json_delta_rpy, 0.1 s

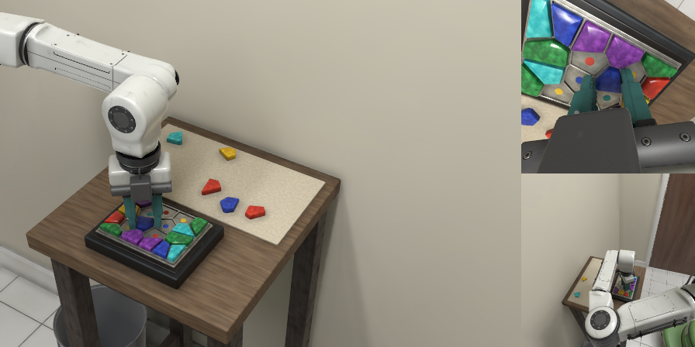R 575 -229 51, 1 0 -100, -25 97 0, 31. Base. Camera -245 -476 836, 78 5 -63, 10 -99 4

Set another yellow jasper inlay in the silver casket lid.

{"arm": {"position": {"x": 0.1, "y": 0.0, "z": 5.6}, "grip": 0.46}}
